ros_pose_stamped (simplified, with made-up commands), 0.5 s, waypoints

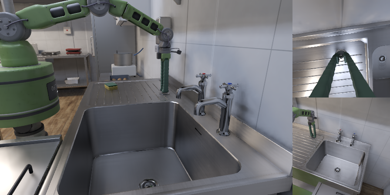R 829 43 929, 0 0 -100, 0 -100 0, 19. Camera 516 -1018 1237, 17 93 -31, 98 -19 -1
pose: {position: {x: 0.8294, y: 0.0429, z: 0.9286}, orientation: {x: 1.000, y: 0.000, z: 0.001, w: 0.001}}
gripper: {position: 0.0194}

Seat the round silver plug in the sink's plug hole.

pose: {position: {x: 0.8264, y: 0.0370, z: 0.9480}, orientation: {x: 1.000, y: 0.000, z: 0.001, w: 0.001}}
gripper: {position: 0.0005}
